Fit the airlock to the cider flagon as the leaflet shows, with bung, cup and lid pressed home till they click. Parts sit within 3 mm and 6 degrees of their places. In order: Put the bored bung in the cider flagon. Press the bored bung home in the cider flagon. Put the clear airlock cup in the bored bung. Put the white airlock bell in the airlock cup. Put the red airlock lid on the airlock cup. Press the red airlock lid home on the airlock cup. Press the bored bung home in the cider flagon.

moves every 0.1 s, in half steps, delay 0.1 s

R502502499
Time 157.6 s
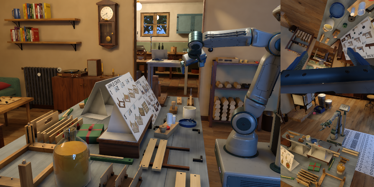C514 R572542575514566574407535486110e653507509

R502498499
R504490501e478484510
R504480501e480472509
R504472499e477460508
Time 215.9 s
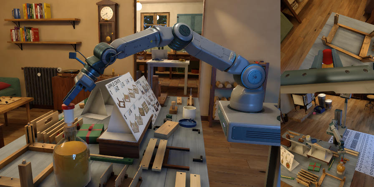C514 R431559455437574478468501595024e544499512

R504556499
hold
hold
R504524499502500495500
R509496501501500497538e494510496
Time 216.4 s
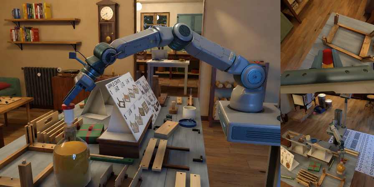C514 R431559455437575478468501595024e545499512

R521488506
R537488510
R555492517501500502500
R564504520499500504500
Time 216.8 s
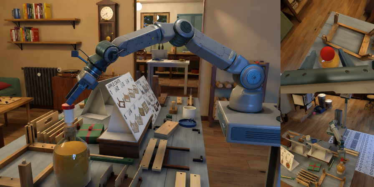C514 R436557457438575478468501595062e550490515

R549530515497502510500
R526556508495502516500
R511558501496500514500
R508542497497498510500
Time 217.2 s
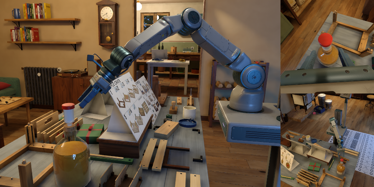C514 R444565459431569477469501595062e556483510

R509534501498500507500
R511538501498500507500
R508536499498500507500
R500536500497502510500e506544394
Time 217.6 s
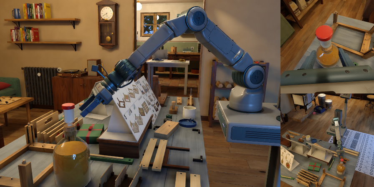C514 R444572459428565474468502595062e560484493

R490544501496502514500e495568398
R480542496499500515500e481574432
R472530493
R472518493499502504500
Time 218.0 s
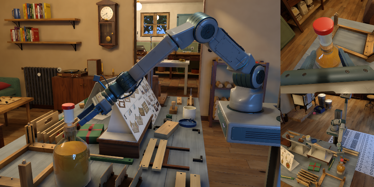C514 R441580458423558473468501595062e560495477

R473512495
R478512491
R480510492
R490508495
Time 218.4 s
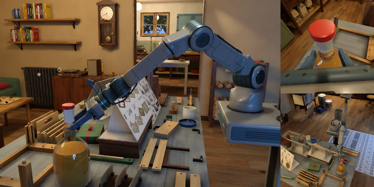C514 R434583456422557474469501595062e555500478

R499504498
hold
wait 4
R506504498
hold
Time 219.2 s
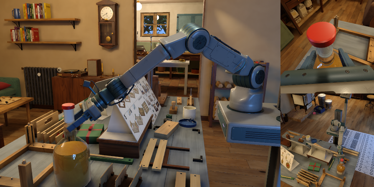C514 R432583455422557474469501595062e554501479

hold
hold
R506504500500498500460
R506504500500498500460
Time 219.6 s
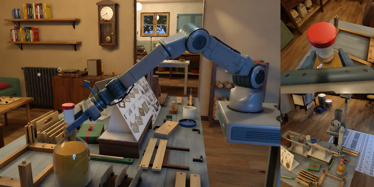C514 R432583455422557473468501595047e554501479

R507504502500500500460
R506506506502502499490
R508504504502500499490
R508498504500500500490
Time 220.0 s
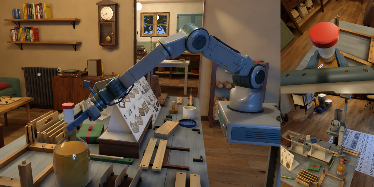C514 R432583454423557473468501595043e554500480

R508492506
R508488506
R508492504
R508500504
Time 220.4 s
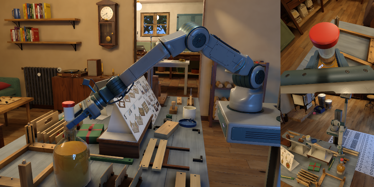C514 R432581455423557472468502595043e554499481

R508510504
R508516504
R506520504
R506520504
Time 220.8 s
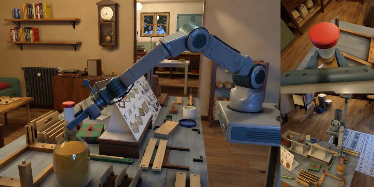C514 R432582454423557473468502595043e554500480

R506520506501500497500
R506526506
R506534504503502497500
R506542504504502494500
